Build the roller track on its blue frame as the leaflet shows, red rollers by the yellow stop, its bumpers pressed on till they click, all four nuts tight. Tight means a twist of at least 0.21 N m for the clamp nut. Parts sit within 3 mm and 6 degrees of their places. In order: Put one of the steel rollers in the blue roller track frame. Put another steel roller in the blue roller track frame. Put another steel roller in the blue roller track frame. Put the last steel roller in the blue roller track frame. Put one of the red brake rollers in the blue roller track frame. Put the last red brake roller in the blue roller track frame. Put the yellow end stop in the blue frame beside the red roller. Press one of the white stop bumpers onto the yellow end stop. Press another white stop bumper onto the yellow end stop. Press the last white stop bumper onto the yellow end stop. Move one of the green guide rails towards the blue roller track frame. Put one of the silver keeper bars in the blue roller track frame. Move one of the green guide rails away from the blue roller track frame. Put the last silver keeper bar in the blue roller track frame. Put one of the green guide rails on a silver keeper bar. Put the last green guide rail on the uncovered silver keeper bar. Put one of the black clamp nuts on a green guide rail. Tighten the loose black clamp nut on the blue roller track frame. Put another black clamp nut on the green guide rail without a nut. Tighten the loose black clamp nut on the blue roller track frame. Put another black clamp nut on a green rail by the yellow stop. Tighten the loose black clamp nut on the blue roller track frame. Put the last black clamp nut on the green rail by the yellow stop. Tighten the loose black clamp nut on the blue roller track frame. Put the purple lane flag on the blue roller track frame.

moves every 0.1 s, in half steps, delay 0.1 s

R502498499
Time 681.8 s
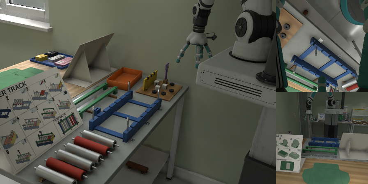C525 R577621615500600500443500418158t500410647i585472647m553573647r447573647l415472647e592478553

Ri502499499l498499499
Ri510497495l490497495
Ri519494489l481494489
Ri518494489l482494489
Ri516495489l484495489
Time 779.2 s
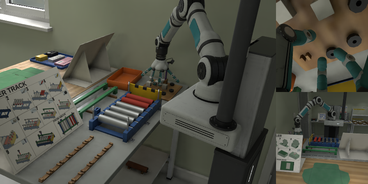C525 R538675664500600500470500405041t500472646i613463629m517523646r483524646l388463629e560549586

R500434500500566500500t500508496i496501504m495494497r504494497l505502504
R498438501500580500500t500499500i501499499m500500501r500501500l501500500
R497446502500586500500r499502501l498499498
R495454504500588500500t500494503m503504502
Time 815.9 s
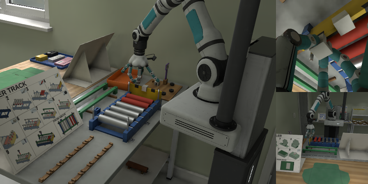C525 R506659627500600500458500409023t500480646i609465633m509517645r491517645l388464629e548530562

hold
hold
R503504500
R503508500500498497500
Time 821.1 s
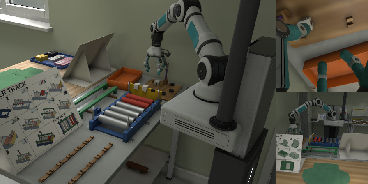C525 R532662680500600499402500518067t500458647i613464629m524534647r476534647l387463629e557558591

R510560515503520500500
R502536503503510500500
R500514500503504500500
R500504497
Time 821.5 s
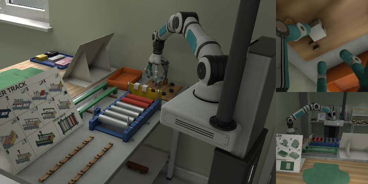C525 R535675686500600499406500535067t500458647i613464629m524534647r475534647l387463629e558571596

hold
hold
hold
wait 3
R499496496
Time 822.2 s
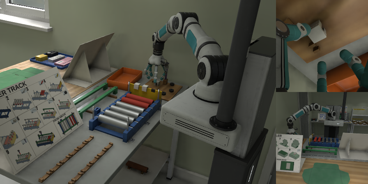C525 R535676686500600500407500536067t500458647i613464629m524534647r475534647l387463629e558571596

hold
hold
hold
R502504499500504500500
R502508499500508500500
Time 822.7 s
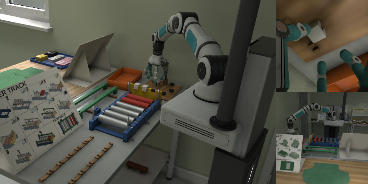C525 R534676686500600500407500537067t500458647i613464629m524534647r475534647l387463629e558571596

R504516499500510500500
R504520499500510500500
R503522498500506500500
R502520499
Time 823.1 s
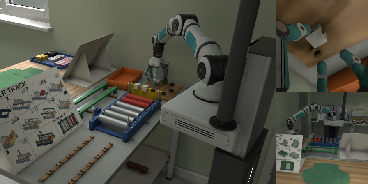C525 R535681686500600499410500543067t500458647i613464629m524534647r475534647l387463629e558573597

R500510497
R500502497
hold
hold
Rt500504500m498497500r503497500
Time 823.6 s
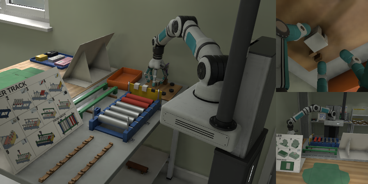C525 R535683686500600499410500543067t500458647i613464629m524534647r475534647l387463629e558575598

Rt500505500m497495500r503496500
Rt500505500r503496500
Rt500505500m497495500r500499500
Rt500505500m497496500
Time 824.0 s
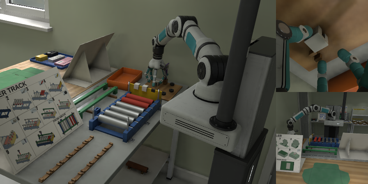C525 R535683686500600499410500543059t500463647i613464629m522530647r477532647l387463629e558575598

Rt500505500m497496500
Rt500505500m496496500
Rt500505500m496496500
Rt500505500m497495500
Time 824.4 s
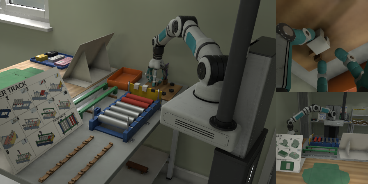C525 R535683686500600499410500543053t500468647i613464629m519526647r477532647l387463629e558575598

Rt500505500m497495500
Rt500505500m497495500
Rt500505500m496495500
Rt500506500m496495500
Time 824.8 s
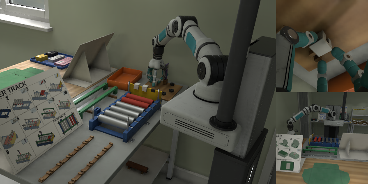C525 R535683686500600499410500543044t500474647i613464629m515520647r477532647l387463629e558575598

Rt500506500m496495500
Rt500506497i499500501m496495497r504494498
Rt500518489i497501503m490486490r511484493l503501503
Rt500528480i494501505m485477482r517477488l506502505
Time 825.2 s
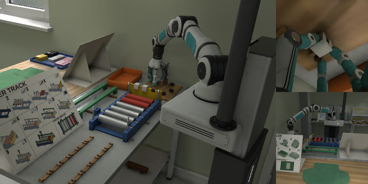C525 R535683686500600499410500543037t500479647i612464629m512518648r479529646l387464629e558575598

Rt500528480i494502505m484474480r515480488l506502505
Ri494502505m484470479r511485492l506502505
Rt500526482i494502505m486470478r509486492l506502505
Ri494502505m486470479l506502505
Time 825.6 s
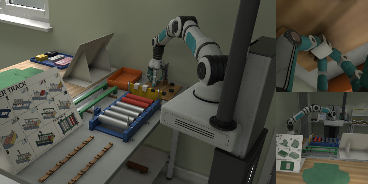C525 R535683686500600499410500543027t500482644i606466635m509519647r486520642l394466635e558575598

Ri494502504m487470479l506502504
Ri494502504l505501503
Ri507498494l494498495
Ri509497492l493498494
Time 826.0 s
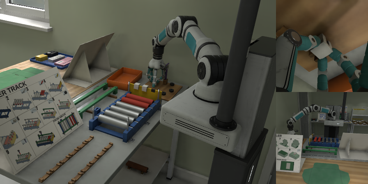C525 R535683686500600499410500543026t500482644i599468640m510519647r487520642l401468640e558575598

Ri509497492l492498493
Ri507498494l493498493
Rl494498494
hold
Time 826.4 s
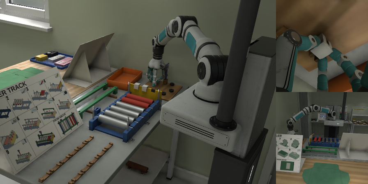C525 R535683686500600499410500543026t500482644i610465631m510519647r487520642l392465632e558575598

hold
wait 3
R500484497
R500470497
R501450494502496499500
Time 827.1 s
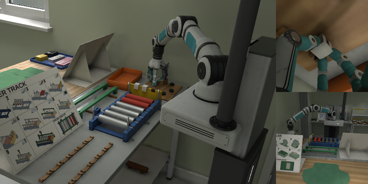C525 R535682686500600499410500543026t500482644i611464630m510519647r487520642l390465630e558575598

R500434490500490500500
R497416474500480500500
R495410455500468500500
R492418432500454500500
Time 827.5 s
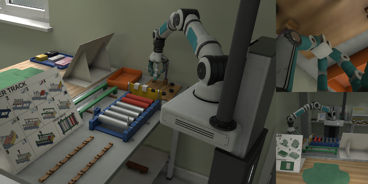C525 R535669684500600500407500536026t500482644i611464630m510519647r487520642l390465630e558564594

R490436413500442500500
R490456403500432500500
R489472402499424498500
R490484403497422500500
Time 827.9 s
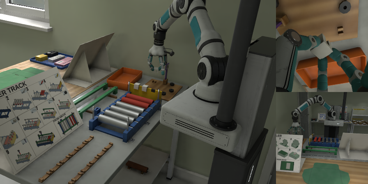C525 R533655667500600501400500495026t500482644i611464630m510519647r487520642l390465630e559543581

R489492405497422500500
R490496401500424500500
R490496396500426500500
R490496393497434500500
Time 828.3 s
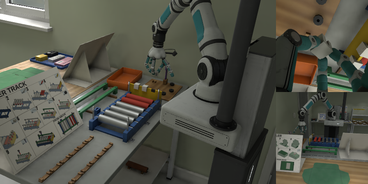C525 R531654649500600500415500447026t500482644i611464630m509519647r487520642l390465630e559530569

R489500392497444500500
R489508399500460500500
R492514412500472500500
R495520442497482500500
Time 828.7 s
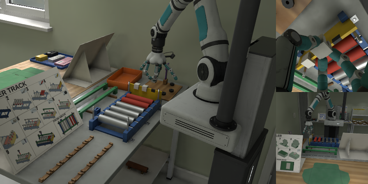C525 R529654624500600501450501413026t500482644i611464630m509519647r487520642l390465630e560522556

R499522473497490500500
R501514492
hold
hold
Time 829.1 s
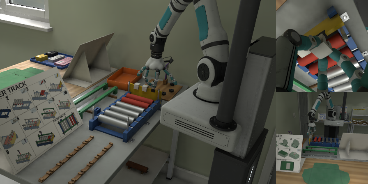C525 R528658616501600500458500409026t500482644i611464630m509519647r487520642l390465630e559521554

hold
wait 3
R503500500
hold
hold
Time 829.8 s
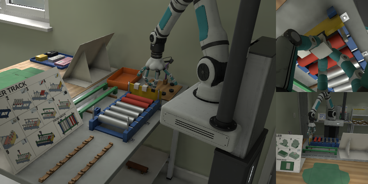C525 R528659616501600500458500409026t500482644i611464630m509519647r487520642l390465630e559521555

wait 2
R503498500499502496500
R502498503497504492500
R502500503495504491500
R503500500495504491500
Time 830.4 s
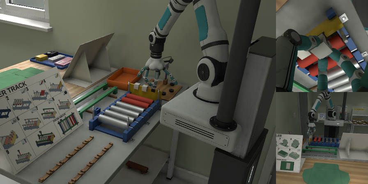C525 R529659617503600499456500410026t500482644i611464630m509519647r487520642l390465630e558522555

R503498500
R502498499498500497500
R502498499499500498500
hold
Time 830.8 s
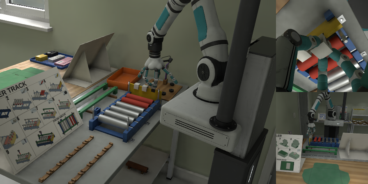C525 R529659617508600496455500411026t500482644i611464630m509519647r487520642l390465630e557523557

hold
hold
R503504500495500504500
R503508500491500507500
R503510500492500506500
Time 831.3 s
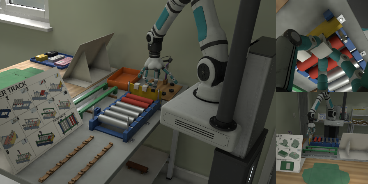C525 R529659617507600495455498411026t500482644i611464630m509519647r487520642l390465630e557523558

R500510500
R500510497
R502506499
R502502499
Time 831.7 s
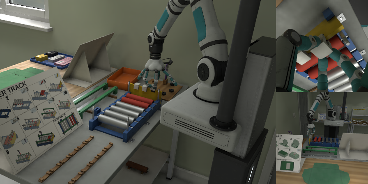C525 R529662617505599491455494411026t500482644i611464630m509519647r487520642l390465630e557525560

R502500499
hold
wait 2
R502504499
R502510499
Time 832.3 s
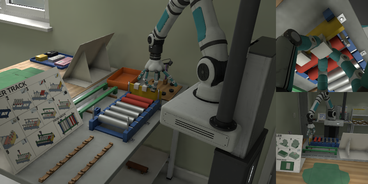C525 R529662617505599491455494411026t500482644i611464630m509519647r487520642l390465630e557525560

R502514499
R502516499501500502500
R502516499
R502512499
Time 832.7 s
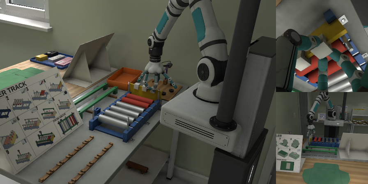C525 R529665617505600491455494411026t500482644i611464630m509519647r487520642l390465630e556526562

R502508499
R500506497
R500500497
R502496499
R502494499
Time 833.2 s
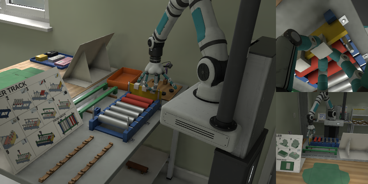C525 R529666617504600492455494411026t500482644i611464630m509519647r487520642l390465630e556527562

R502492499
hold
hold
hold
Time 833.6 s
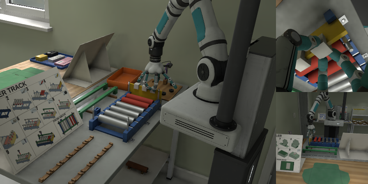C525 R529665617504600492455494411026t500482644i611464630m509519647r487520642l390465630e556526562

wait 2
R502500499t500514492m493484491r504493496l499500499
R502502499t500501500m500499500r500499500l499500500
Rt500499500m500501500r500501500l499500500
Rr500501500l501500500
Rt500500499m500500499r499500500
R499498498t500500499m501500499r499500499l501500500
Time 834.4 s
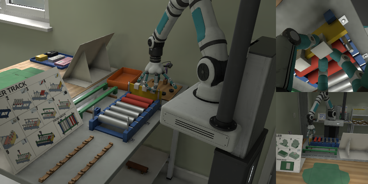C525 R529666617504600492455494411030t500480645i611464630m510521647r487522643l389464630e556526562

R499486498t500499499r499501499
R499472498
R489456499500504500500
R470450501500510500500t500497501m502501500r498501502l498499499
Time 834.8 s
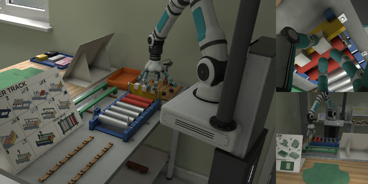C525 R529662617504600491455494411032t500479644i611464630m511521646r486523642l391465631e556525561

R433462502502518499500t500495501i501499500m504502500r497502503l497499498
R399480501502528499500t500495502m504502500r497502504
R378492500503540498500m503501500l498499499
R372498502506552498500t500498501m502500500
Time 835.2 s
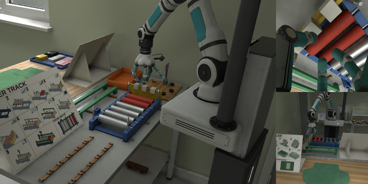C525 R512655617504600492440496420040t500474646i613463629m515523646r483525645l389464630e552525558

R372500502506566498500r500499500l500500501
R372498502507578499500r500498500l500500501
R373500501507586499500i500500499r501498500
R374504502506586501500r501498500
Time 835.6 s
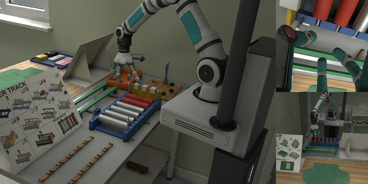C525 R483655617503600495409501459041t500473646i612463630m516522646r482524646l387463629e539532559

R374510502506582501500i501500499l499500499
R374518502507576502500i504499496
R379534501505564503500i504499496
R390550503504552502500r501499501
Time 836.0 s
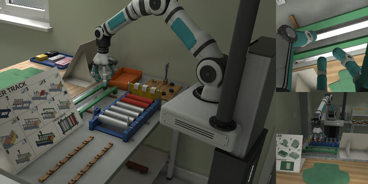C525 R456659617502600498401502517040t500473646i611464631m516522646r483523646l389464631e525544561

R416564503502536503500
R446570502502524503500
R476556501502514503500i504499496
R493536501501508502500
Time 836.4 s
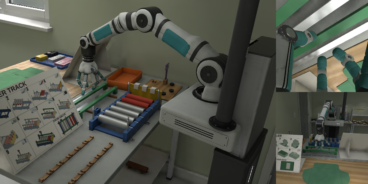C525 R439673617501600500409501541039t500473646i610464632m516522646r484522647l389464631e513563563

R501516502
hold
Ri503499497
hold
hold
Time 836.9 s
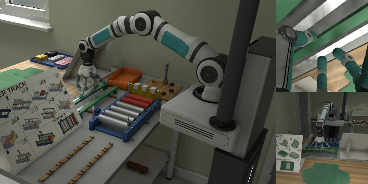C525 R439676617501600500410501543039t500473646i612464630m516522646r484522647l389464631e512567564

Ri502499498
hold
hold
Ri500500499
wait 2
R506508501t500503500m499498500r501498500
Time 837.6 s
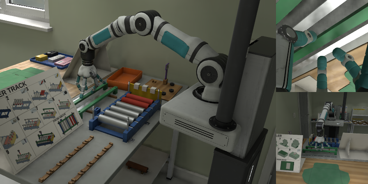C525 R439676618501600500409501543039t500473646i610464632m516522646r484522647l389464631e512567564

R506520501t500506498i502499498m497496498r504495498l499500499
R504526499t500501500i504499496m500499500r501498500l498499498
R503524500t500503499i504499497m498498499r502497499l499499499
R503514500500500503500t500509496i501500499m495493497r505493496l501500501
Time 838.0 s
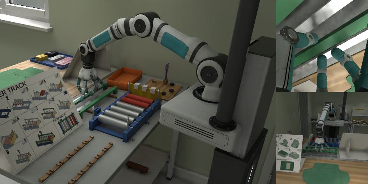C525 R439680618501600500409501543032t500476646i609465633m515520646r486519646l389464631e511569564

Rt500499501i503499497m500501501r500500499l499500499
Rm501501501r498503501
hold
Rt500500501m500500501r499501502
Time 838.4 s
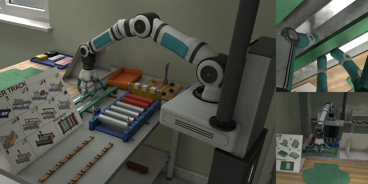C525 R439682618500600500409500543031t500476646i612464630m514519646r487518645l389464631e511570565

Rt500505500m498497501r502497501
hold
Rt500505500m497496500r503496500
Rt500505500m497495500r504495500
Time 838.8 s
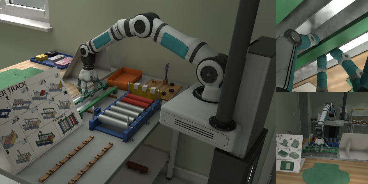C525 R439682618500600500409500543026t500480646i612464630m512517647r487517647l389464631e511570565

Rt500505500m497495500
Rt500500499m497495500r504495500
Rt500507496m496495496r504494496
Rt500519488i495501504m490486489r510486489l501500501
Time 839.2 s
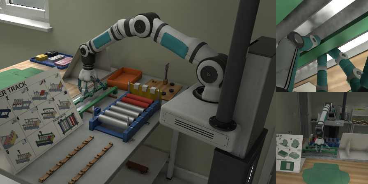C525 R439682618500600500409500543020t500482647i612464630m510514648r490515648l389464631e511569565

Rt500530479i494502505m485480482r514480482l504501503
Rt500531477i494502505m486478482r514478482l507502505
Ri494502505l507502505
Ri494502505m488478483r512478483l506502505
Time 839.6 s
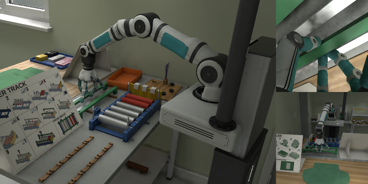C525 R439682618500600500409500543014t500484646i607465634m507513645r493513645l395466635e511570565

Rt500529478i494502504l506502504
Ri494502504l506502504
Ri506498494l494498495
Ri510497492
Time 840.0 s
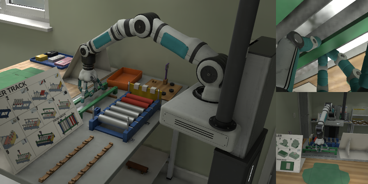C525 R439682618500600500409500543014t500484645i600467639m507513645r493513645l401468640e511570565

Ri510497491l491497493
Ri507498494l493498493
hold
hold
